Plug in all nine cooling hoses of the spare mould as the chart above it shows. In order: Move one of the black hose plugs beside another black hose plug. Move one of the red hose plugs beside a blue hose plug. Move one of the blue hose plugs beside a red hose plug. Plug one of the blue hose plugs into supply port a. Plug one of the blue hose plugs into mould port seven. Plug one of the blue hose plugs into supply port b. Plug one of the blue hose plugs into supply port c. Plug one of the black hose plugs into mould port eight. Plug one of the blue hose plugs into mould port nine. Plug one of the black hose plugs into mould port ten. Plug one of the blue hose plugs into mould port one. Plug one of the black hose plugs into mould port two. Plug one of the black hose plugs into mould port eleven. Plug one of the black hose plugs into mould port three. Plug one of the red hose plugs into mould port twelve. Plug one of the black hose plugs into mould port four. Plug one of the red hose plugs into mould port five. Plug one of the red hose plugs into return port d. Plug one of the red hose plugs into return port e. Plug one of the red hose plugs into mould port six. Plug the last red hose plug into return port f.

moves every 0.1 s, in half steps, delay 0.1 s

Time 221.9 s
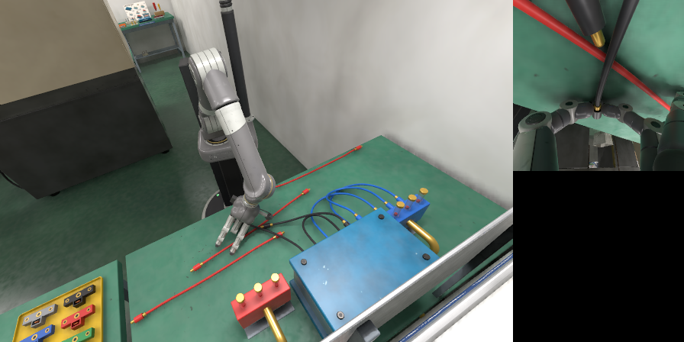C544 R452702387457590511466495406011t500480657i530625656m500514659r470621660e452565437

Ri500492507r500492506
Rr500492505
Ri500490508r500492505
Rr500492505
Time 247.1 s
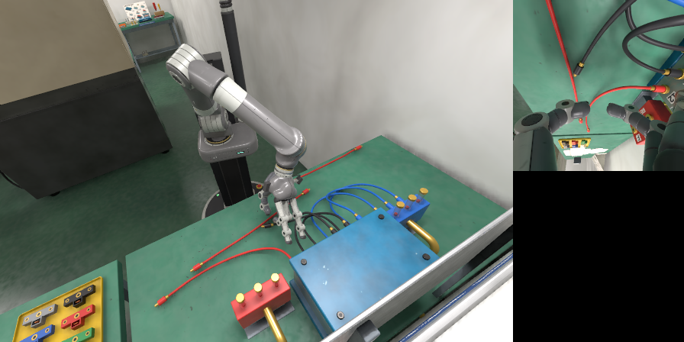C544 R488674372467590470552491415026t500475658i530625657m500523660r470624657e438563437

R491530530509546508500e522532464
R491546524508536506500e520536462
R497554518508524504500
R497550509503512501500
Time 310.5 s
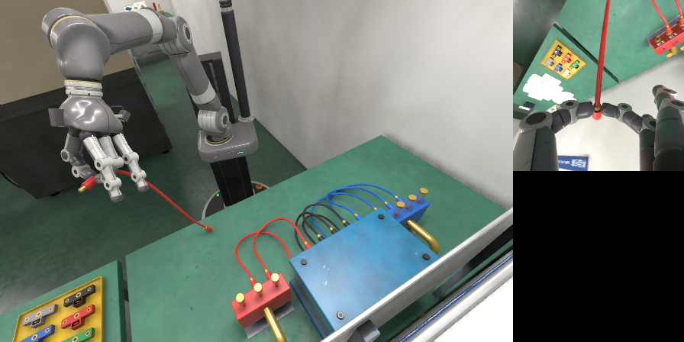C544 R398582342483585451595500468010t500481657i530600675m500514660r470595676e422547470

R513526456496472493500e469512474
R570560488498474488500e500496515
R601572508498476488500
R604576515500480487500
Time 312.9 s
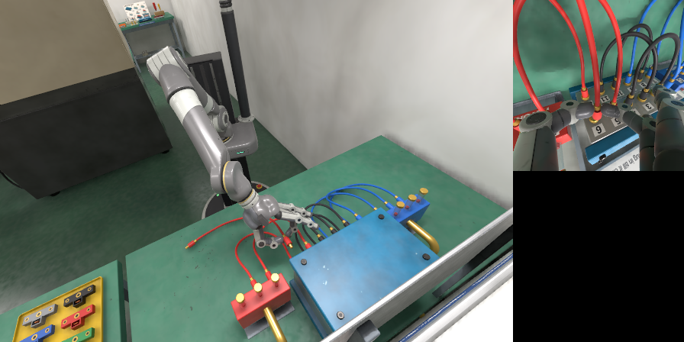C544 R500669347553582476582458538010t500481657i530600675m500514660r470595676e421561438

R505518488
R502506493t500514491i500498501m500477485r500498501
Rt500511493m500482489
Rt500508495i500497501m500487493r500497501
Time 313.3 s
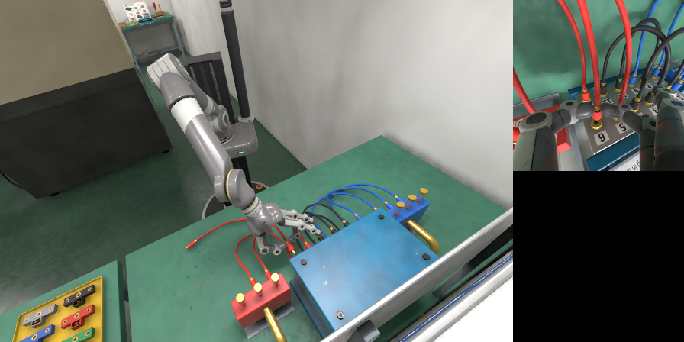C544 R502673344553581476582458539010t500481657i530599675m500514660r470594677e421565433

Ri500499500r500499500
Ri500499500
R499498498i500498500r500502499
R504496486505498503500
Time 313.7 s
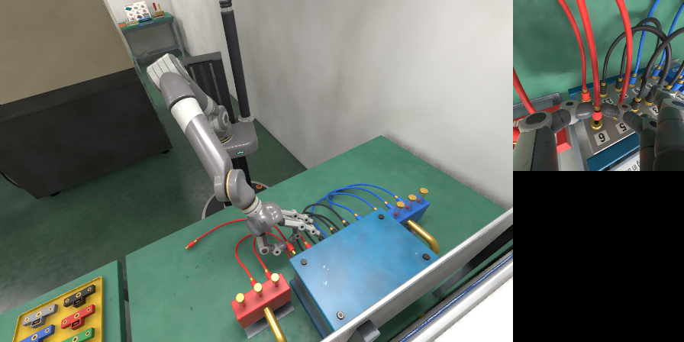C544 R502673344553581476582458539010t500481657i530597676m500514660r470592677e421565433

R507496477508496504500
R507500475505494503500
R507502481502492499500
R504502486500490500500
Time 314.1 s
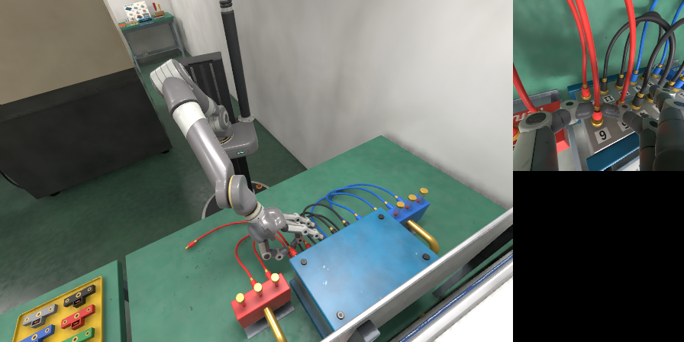C544 R503672340553583481581458540010t500481657i530595676m500514660r470593677e424568429

R501500489498490501500
Rt500510495m500484491r500501500
R501498496500498500500t500511494m500482489
Rt500513493m500479487
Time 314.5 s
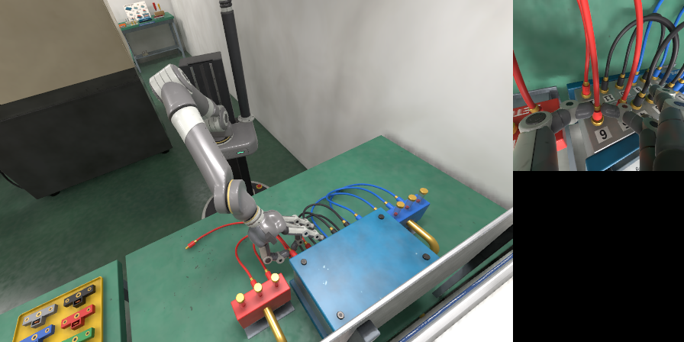C544 R503672338553583484579458545010t500481657i530595676m500514660r470594677e423570427

Rt500515491m500477485
R503498497500498500500t500517489m500473481
R506498494503494501500
R510500491503490501500t500519489m500471481
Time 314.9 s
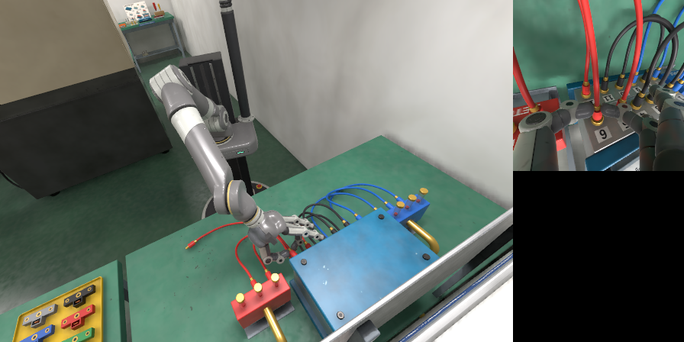C544 R503672338553583485578458546010t500481657i530595676m500514660r470595677e423571426

R513500488
R514500483500498500500
R515500481
R516500478
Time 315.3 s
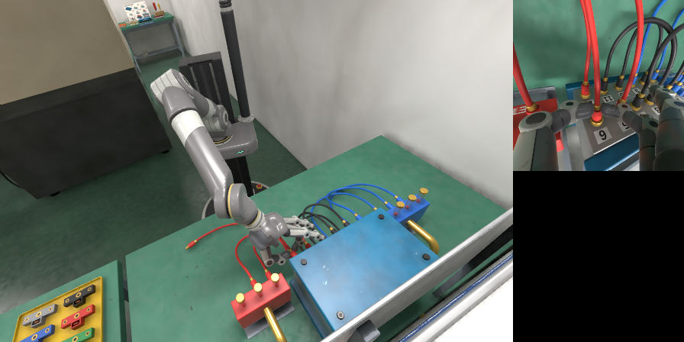C544 R504673338553584489577457547009t500481657i530595676m500513660r470595677e424573424

R513500481
hold
hold
R506500492
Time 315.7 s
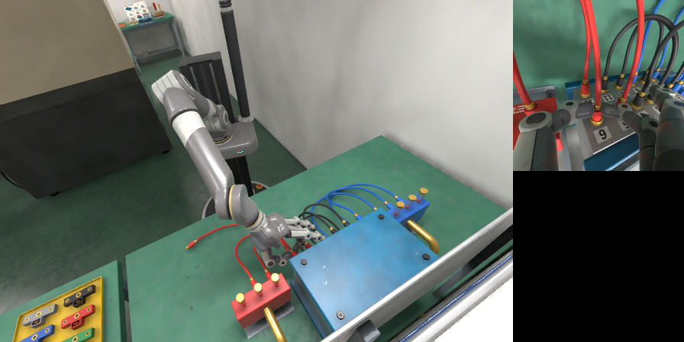C544 R505673337553584489577457547009t500481657i530595676m500514660r470595677e425574423

R500500500t500514493m500477486
R501500502t500505498m500491496
Rt500499500m500501500
Rt500498499m500502500
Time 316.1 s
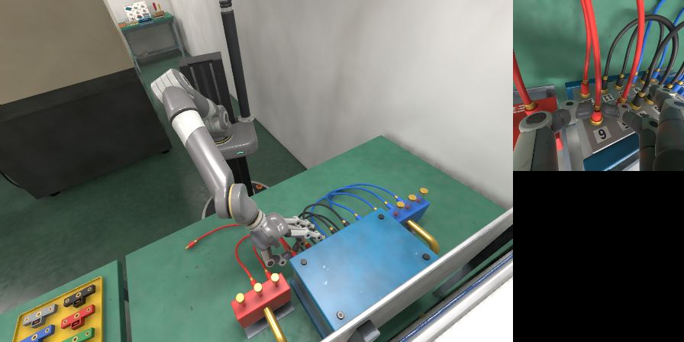C544 R504673337553584488577458548009t500481658i530595676m500513660r470595677e424573424

R502502499t500496500m500503500
Rt500496500m500504500
Rt500496500
Rt500498500i500504498m500504500r500504498
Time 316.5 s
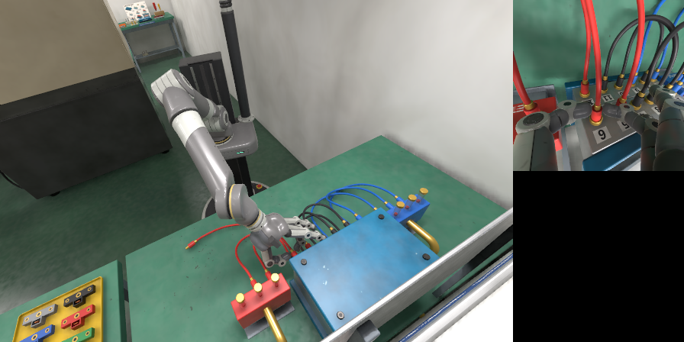C544 R505673337553584488577458548016t500478657i530595676m500517661r470595677e424573424

R498500501t500501500i500515492r500517491
Ri500517491r500520488
R496496501t500498501i500520487m500504500r500520487
R486478502i500516489r500513490
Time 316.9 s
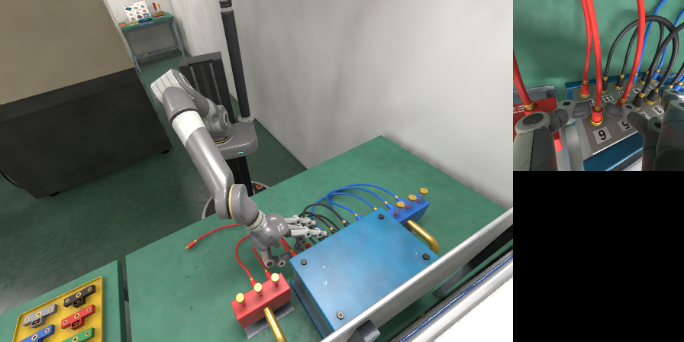C544 R504673337553584488577458548020t500477657i530607670m500520661r470608670e424573424

R471462507i500511491r500510492
R452464520499508503500i500506495r500506495
R434478529497520505500i500502498
R420498540494530508500i500503497
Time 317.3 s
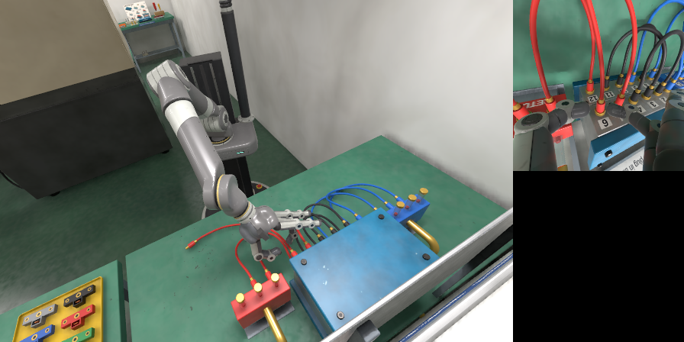C544 R496666340552584485580459545026t500474658i530620661m500524661r470624658e421568429

R408514548493536511500r500500499
R401522550493542513500i500505496
R396522548496546514500i500503497r500501499
R395518540497548516500i500505496
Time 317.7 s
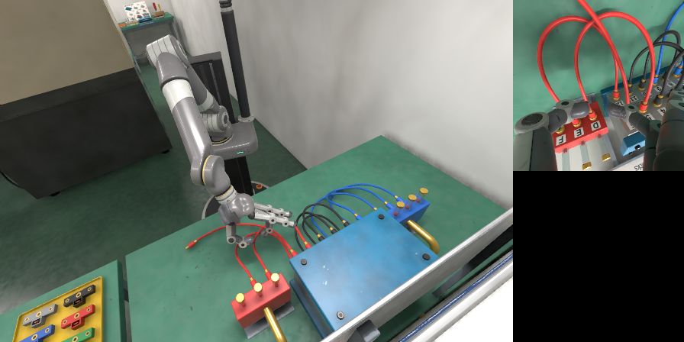C544 R478669349540586469591466525027t500474658i530621661m500524661r470623658e420556448

R398514530497550518500i500502498
R409510523499548517500
R416506518501544516500
R415512516501544516500
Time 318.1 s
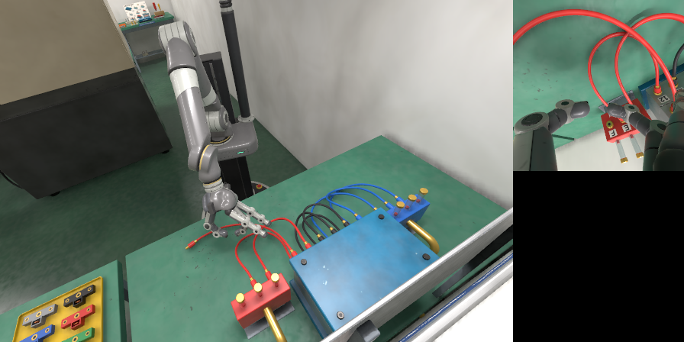C544 R452672356514589456596478486027t500474658i530625657m500524661r470625657e427549461

R413520517501544516500
R411530518503544516500
R406542521505548517500
R405548524505548517500
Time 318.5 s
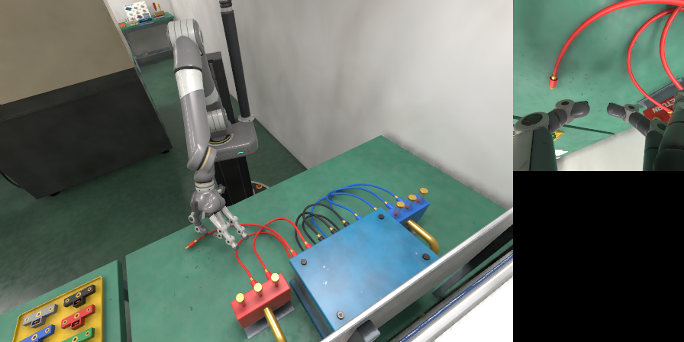C544 R432678361489590457588488453027t500474658i530625657m500524661r470625657e434549464

R413550523505542517500
R429544520506534513500
R451532511505522509500
R473518507502512508500
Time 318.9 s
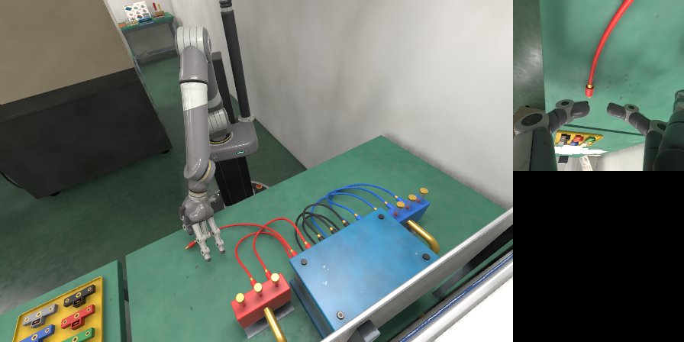C544 R414688366470590467571497430027t500474658i530625657m500524661r470625657e441552456

R487510504501506504500
R492504502501504502500
hold
hold
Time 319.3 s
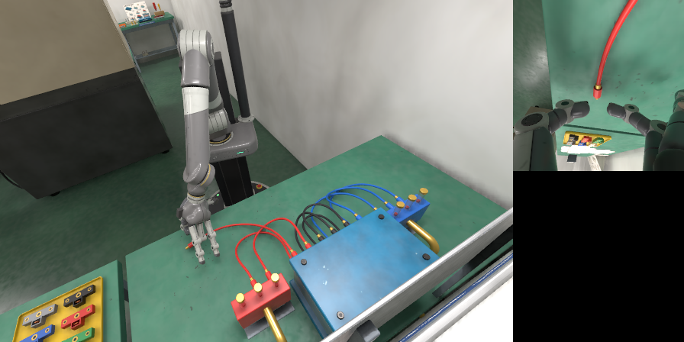C544 R411690367467589469568500426027t500474658i530625657m500524661r470625657e443554453

hold
hold
R497520499
R497540499500502500500
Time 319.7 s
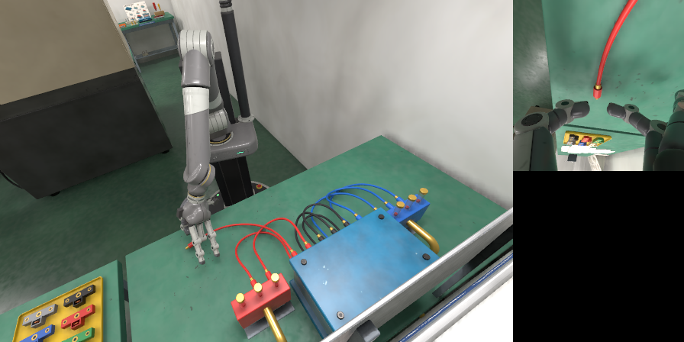C544 R411691367467589469568500426027t500474658i530625657m500524661r470625657e443554452

R499546498
R500540500
R499534503
R501528502
